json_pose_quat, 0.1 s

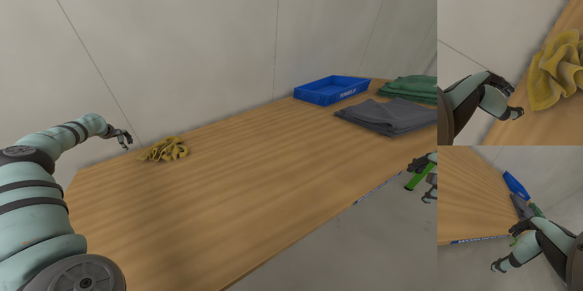R 640 -168 112, 14 1 -99, 99 10 14, 68, tips 13 -1 105, 17 80 105, 4 80 105. L 429 812 106, 3 6 -100, -76 -64 -6, 36, tips 13 -15 104, 18 -63 105, 3 -64 105. Base. Head 35 22. Camera 222 55 451, 62 53 -58, 55 -82 -16
{"right": {"position": [0.640, -0.168, 0.112], "rotation": [0.047, 0.668, 0.741, 0.050], "gripper": 0.068, "thumb": [0.013, -0.001, 0.105], "index": [0.017, 0.080, 0.105], "middle": [0.004, 0.080, 0.105]}, "left": {"position": [0.429, 0.812, 0.106], "rotation": [0.034, -0.907, 0.420, -0.001], "gripper": 0.036, "thumb": [0.013, -0.015, 0.104], "index": [0.018, -0.063, 0.105], "middle": [0.003, -0.064, 0.105]}, "base": [0.000, 0.000, 0.000], "head": [0.610, 0.385]}

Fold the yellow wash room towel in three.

{"right": {"position": [0.640, -0.169, 0.112]}, "left": {"position": [0.443, 0.815, 0.084], "rotation": [0.040, -0.897, 0.441, 0.010], "index": [0.018, -0.064, 0.105]}}
